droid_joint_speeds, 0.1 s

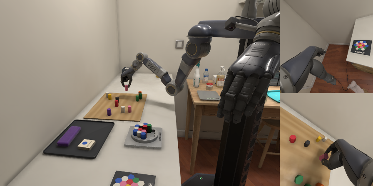R joints 90 34 -15 89 22 -86 -18, 240 -675 107, 0 -1 -100, 62 -78 1, 8, tips 15 31 124, 16 63 125, 7 44 67, -10 40 59, -21 40 54. L joints 44 88 -52 89 62 -98 33, 558 238 353, 0 0 -100, -100 0 0, 96, tips 15 12 123, 21 -106 124, 4 -106 125, -13 -107 122, -28 -104 102. Torso joints 601. Base. Camera 957 401 522, -58 -74 -34, -79 62 -1

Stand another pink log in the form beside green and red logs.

[-0.01, -0.40, -0.28, 0.68, 0.01, -0.25, 0.16, 1.00, 0.000, 0.000, 0.000, 0.000, 0.000, 0.000, 0.000, 0.000, -0.009, 0.000, 0.000, 0.000, -0.004, 0.008, -0.013, 0.00, 0.00, 0.00, 0.02, 0.00, 0.00, 0.01, 0.00, 0.000, 0.000, 0.000, 0.000, 0.000, 0.000, 0.000, 0.000, 0.000, 0.000, 0.000, 0.000, 0.000, 0.000, 0.000, 0.003, 0.000, 0.000, 0.00]
